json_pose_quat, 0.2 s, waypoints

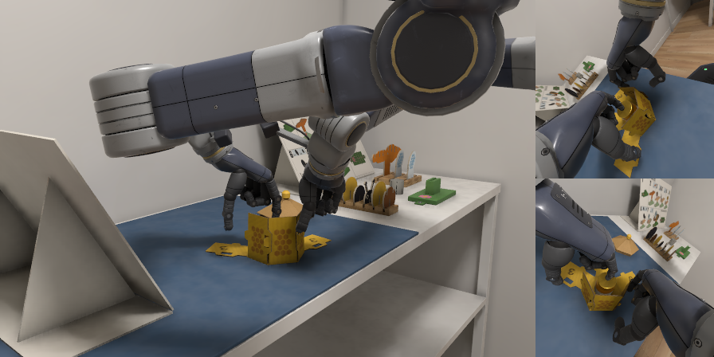R 457 49 75, 17 17 -97, 70 -72 0, 35, tips 15 12 111, 15 81 111, 6 44 74, -10 41 66, -22 39 60. L 530 103 80, 0 -2 -100, 16 99 -2, 53, tips 15 0 125, 15 -93 125, 7 -44 74, -10 -40 66, -21 -39 59. Base. Camera -196 596 340, 79 -58 -21, -59 -81 0
{"right": {"position": [0.457, 0.049, 0.075], "rotation": [0.046, -0.920, -0.372, -0.113], "gripper": 0.035, "thumb": [0.015, 0.012, 0.111], "index": [0.015, 0.081, 0.111], "middle": [0.006, 0.044, 0.074], "ring": [-0.010, 0.041, 0.066], "little": [-0.022, 0.039, 0.060]}, "left": {"position": [0.530, 0.103, 0.080], "rotation": [0.002, 0.081, 0.997, -0.009], "gripper": 0.053, "thumb": [0.015, 0.000, 0.125], "index": [0.015, -0.093, 0.125], "middle": [0.007, -0.044, 0.074], "ring": [-0.010, -0.040, 0.066], "little": [-0.021, -0.039, 0.059]}, "base": [0.000, 0.000, 0.000]}

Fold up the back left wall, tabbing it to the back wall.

{"right": {"position": [0.445, 0.033, 0.075], "rotation": [0.046, -0.919, -0.374, -0.114], "gripper": 0.034, "thumb": [0.015, 0.013, 0.110], "index": [0.015, 0.081, 0.112], "middle": [0.006, 0.043, 0.074], "little": [-0.021, 0.039, 0.060]}, "left": {"position": [0.529, 0.105, 0.077], "rotation": [0.001, 0.080, 0.997, 0.000], "gripper": 0.052, "thumb": [0.015, -0.001, 0.124], "index": [0.016, -0.090, 0.126], "ring": [-0.009, -0.039, 0.065]}, "base": [0.001, 0.000, 0.000]}
